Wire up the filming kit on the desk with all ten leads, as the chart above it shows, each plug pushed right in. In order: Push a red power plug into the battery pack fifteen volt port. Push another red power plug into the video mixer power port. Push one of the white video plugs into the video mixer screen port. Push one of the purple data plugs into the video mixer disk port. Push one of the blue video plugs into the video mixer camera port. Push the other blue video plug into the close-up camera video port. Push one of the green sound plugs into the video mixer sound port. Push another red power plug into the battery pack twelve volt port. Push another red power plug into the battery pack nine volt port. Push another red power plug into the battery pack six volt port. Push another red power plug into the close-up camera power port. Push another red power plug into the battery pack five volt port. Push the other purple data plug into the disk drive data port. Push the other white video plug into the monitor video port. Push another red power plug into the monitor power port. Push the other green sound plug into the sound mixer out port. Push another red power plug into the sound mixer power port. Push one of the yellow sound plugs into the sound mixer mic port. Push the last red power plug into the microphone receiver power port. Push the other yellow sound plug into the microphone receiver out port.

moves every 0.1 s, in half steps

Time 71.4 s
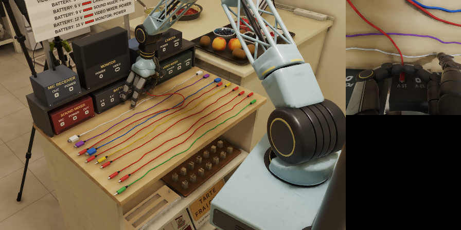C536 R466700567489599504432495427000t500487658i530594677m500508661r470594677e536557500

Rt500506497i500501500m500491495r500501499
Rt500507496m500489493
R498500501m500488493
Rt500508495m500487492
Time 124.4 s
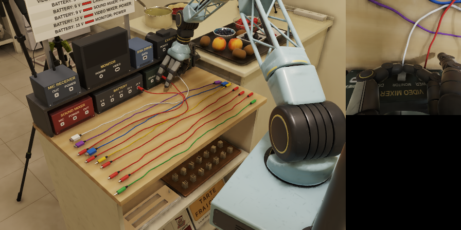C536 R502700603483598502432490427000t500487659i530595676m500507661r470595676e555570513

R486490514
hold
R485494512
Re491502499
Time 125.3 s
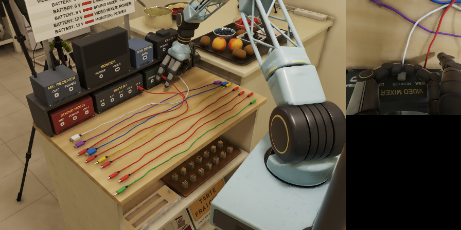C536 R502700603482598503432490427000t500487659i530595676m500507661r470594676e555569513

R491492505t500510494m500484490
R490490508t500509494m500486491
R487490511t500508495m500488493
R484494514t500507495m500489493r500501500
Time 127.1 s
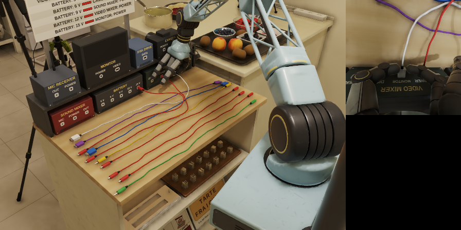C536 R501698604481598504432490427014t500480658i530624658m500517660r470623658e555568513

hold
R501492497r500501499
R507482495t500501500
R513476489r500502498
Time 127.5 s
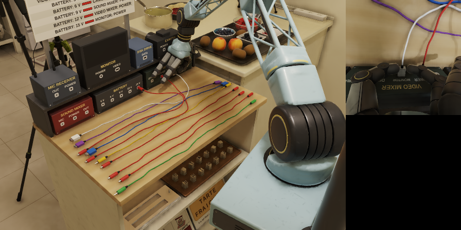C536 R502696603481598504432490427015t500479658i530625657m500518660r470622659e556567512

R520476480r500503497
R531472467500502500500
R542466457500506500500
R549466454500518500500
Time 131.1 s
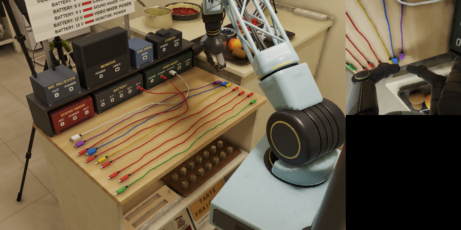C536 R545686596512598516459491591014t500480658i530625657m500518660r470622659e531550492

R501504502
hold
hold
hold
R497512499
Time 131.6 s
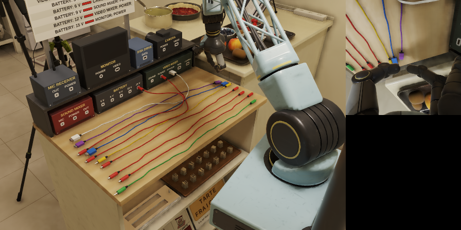C536 R545687597512598516459490591014t500480658i530625657m500518660r470622659e531550492

R496530499
R494556500500502500500
R494572500
R495572498500502500500e484544525
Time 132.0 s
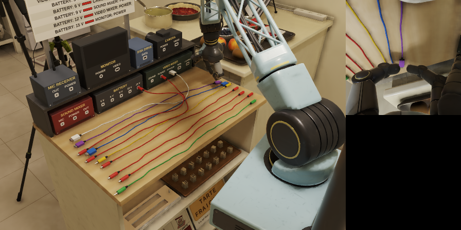C536 R544697596512598516460490591014t500480658i530625657m500518660r470622659e529556496

R496560499
R497544499
R500534500
R500522500
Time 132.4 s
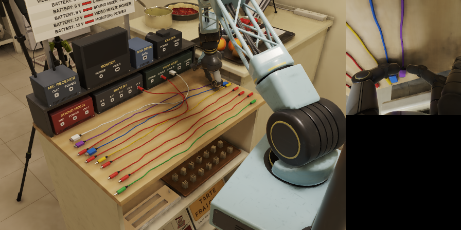C536 R544708596512598516460490591014t500480658i530625657m500518660r470622659e527562500

R498514501
R500508500
hold
R500504500
hold
Rt500500501
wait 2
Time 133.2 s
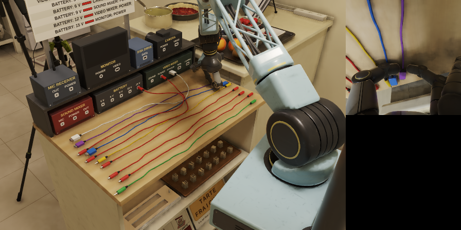C536 R544709596512598516460490591014t500480657i530625657m500518660r470622659e527563500

R506502500
R511502500t500501501m500499500r500503498
Rt500504500m500495500
R504502499t500504500
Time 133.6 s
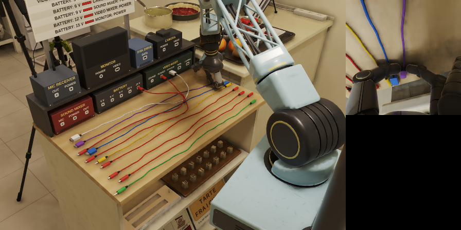C536 R545709597512598516460490591009t500483657i530625657m500515660r470624658e528563501

Rt500504500m500495500
Rt500504500m500495500
Rm500495500
Rt500504500m500495500
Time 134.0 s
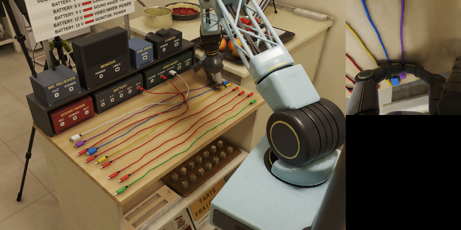C536 R545709596512598516460490591000t500486658i530625657m500510660r470625657e528563501

Rm500495500
Rt500500499m500498499
Rt500502499i500498502m500495497r500497503
Rt500504498i500493506m500492496r500493506
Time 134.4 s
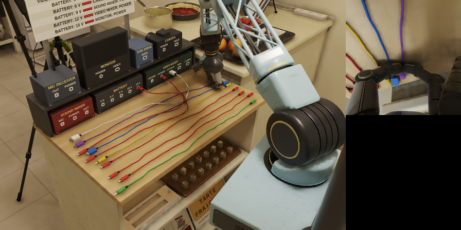C536 R545709596512598516460490591000t500486658i530624658m500509660r470623658e528563501

R500496500t500505498i500492507m500492496r500493506
R498488501i500492507r500492506
R497478499i500492506r500492506
R495468498i500492506r500492506
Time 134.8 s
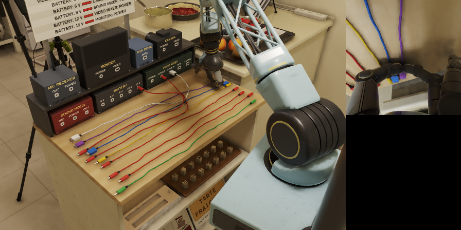C536 R545707596512598516460490591000t500486658i530615665m500508661r470615665e528561500

R489458493i500493505r500492505
R482450492i500494504r500492505
R481454490i500498501r500492505
R486462492i500498501r500492505
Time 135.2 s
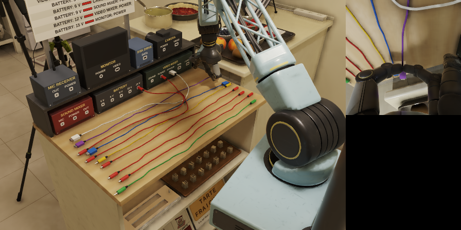C536 R542698595512598516460490591000t500487658i530607671m500508661r470605672e527556495

R492478495i500497501
R495486498i500496502
R497492499i500495503
Ri500494503
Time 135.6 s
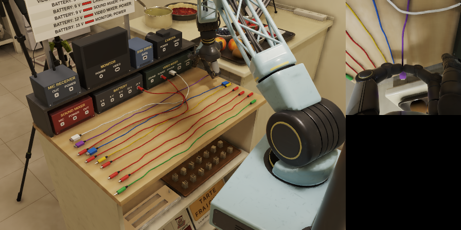C536 R541694594512598516460490591000t500487658i530602673m500508661r470599675e527554493

hold
hold
R504496494500496500500t500506497i500499500m500490494r500501499
R507490491500490500500t500511494i500502499m500483489r500503498
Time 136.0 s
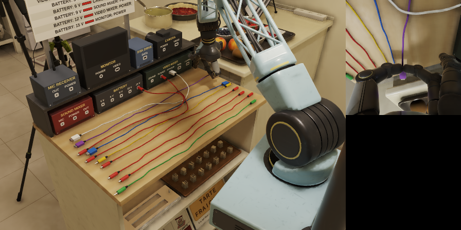C536 R541694593512598516458490590000t500487658i530598675m500508661r470599675e527553493

R510484488498480501500t500512493m500480487r500502498
R512482485498474501500t500512492m500480486r500500499
R510480486498468501500t500513492m500479486r500499500
R506480487499464503500m500478485
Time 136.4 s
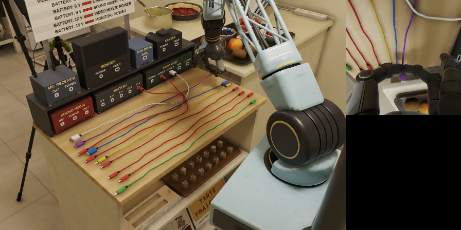C536 R543690591508598518442490581000t500487658i530600674m500508661r470600674e533548491

R501482491499460503500t500514491i500499500m500478484r500499501
R500486494498460501500m500477484
R495490498498462501500t500515491i500498501m500476483r500498501
R493494498496462501500
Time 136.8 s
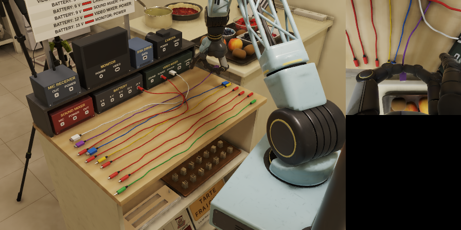C536 R542687590503598518423491564000t500488658i530599674m500508661r470599674e542543491

R494496500497460503500t500516490i500498501m500475482r500497501
R492498503499460503500
R489502504498462501500t500516489i500497501m500474481r500498501
R488504507498462501500
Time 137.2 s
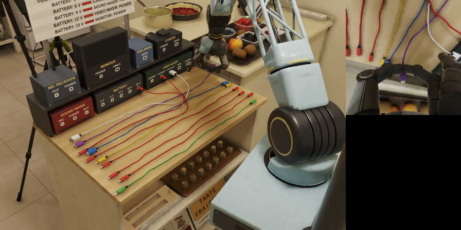C536 R540687590497599516407491537000t500488658i530596676m500508661r470596676e550542492

R488504507496462501500e527508516
R488504509497462503500e527510516
R486506507498460501500e528512518
R486506509498460501500e528514518
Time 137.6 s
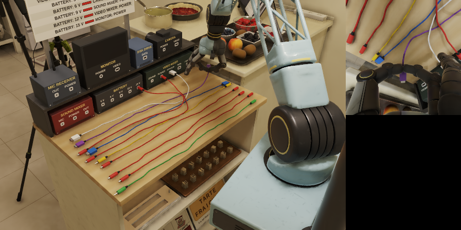C536 R537688592492599513401491510000t500488658i530595676m500508661r470595676e556544496

R487506511498462501500
R483508513498462501500
R481508513498460501500
R481508513498460501500
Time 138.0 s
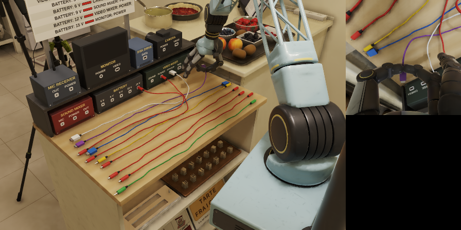C536 R534690594489599510402491485000t500488658i530595676m500508661r470595676e560548500

R482508515498462501500
R479510518498462501500
R477510519498462501500
R476512522497460499500
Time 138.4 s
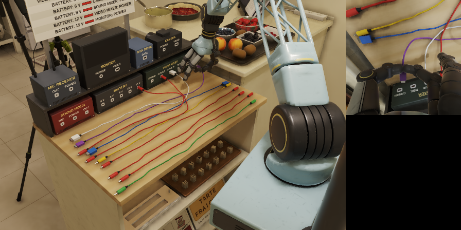C536 R529692598487599504411490456000t500488658i530595676m500508661r470595676e563554505

R474510522499460498500
R472512523500462500500
R473514525500470500500
R472516527500478500500
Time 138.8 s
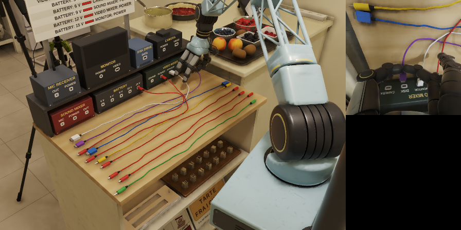C536 R524694603487599500424491435000t500488658i530595676m500508661r470595676e563561510

R471518526499488498500
R475518524
R481514518
R487510511501500502500
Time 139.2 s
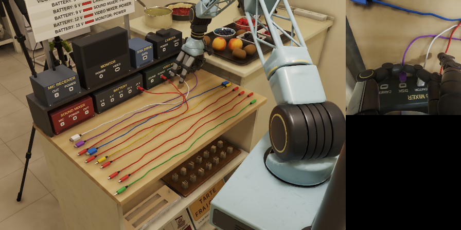C536 R519698607488599499427491433000t500488658i530595676m500508661r470595676e560569514

R493504505
hold
hold
hold
R494504507
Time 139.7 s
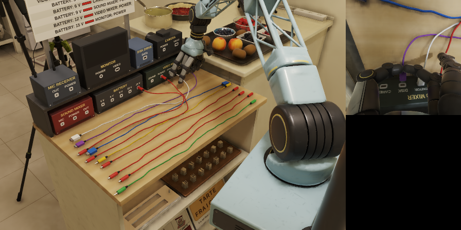C536 R519698607487599500427490433000t500488658i530595676m500508661r470595676e560570514

R486508514
R480512516
R482512515
R486508514
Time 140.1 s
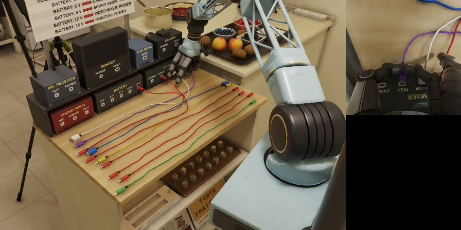C536 R515700610487599499427490433000t500488658i530595676m500508661r470595676e558574516

R488508513
R489508510
R491506510
R492504507
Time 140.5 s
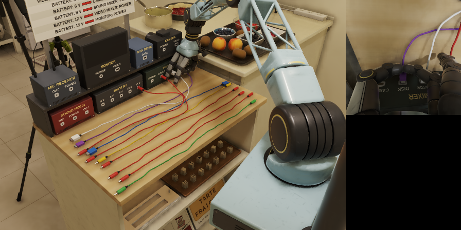C536 R513702612487599499427490433000t500488658i530595676m500508661r470595676e556578517

R493502505
R493498505502498499500
R493494505503496501500
R494490507503496503500
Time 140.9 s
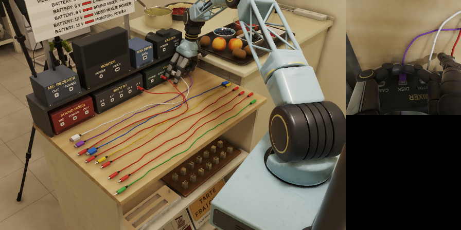C536 R513702613487599500428491432000t500488658i530595676m500508661r470595676e556578517

R494488507503496503500
R492486507505496502500
R491484505505498502500
R492484507503498503500
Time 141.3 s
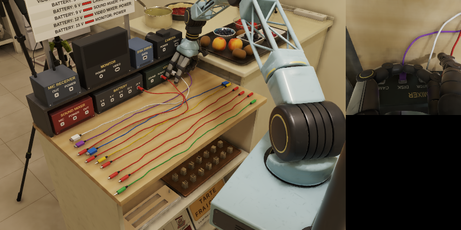C536 R513701613486599501429491430000t500488659i530595676m500508661r470595676e557576517

hold
hold
hold
R490488508506496504500
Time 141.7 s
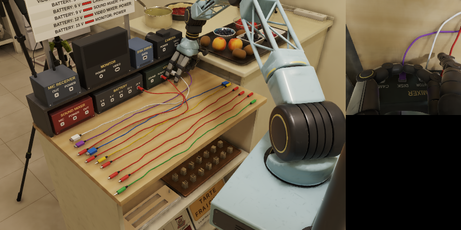C536 R513700613486599501430491430000t500488659i530595676m500508662r470595676e558576517

R488486513507494508500
R486486514507494508500
R486488514
R484490514
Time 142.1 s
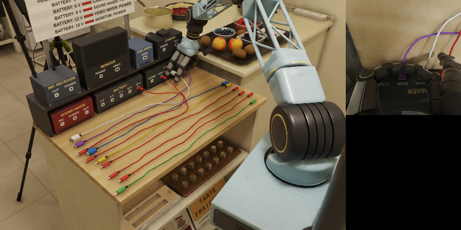C536 R512700614483598503432490427000t500488659i530595676m500508662r470595676e560576517

hold
hold
R489494510t500516489m500475482r500499501
R492494507t500513491i500499501m500479486
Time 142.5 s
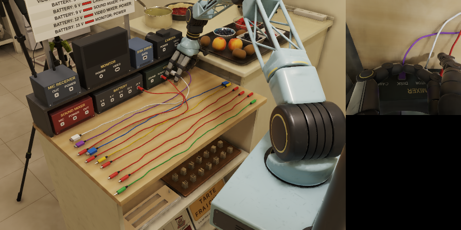C536 R512700614482598503432490427000t500488659i530595676m500508662r470595676e560576517

R492496507t500511493m500483489
R491496510t500509494i500499500m500485491r500499500
R488496513t500508495m500487492
R486496514m500488493
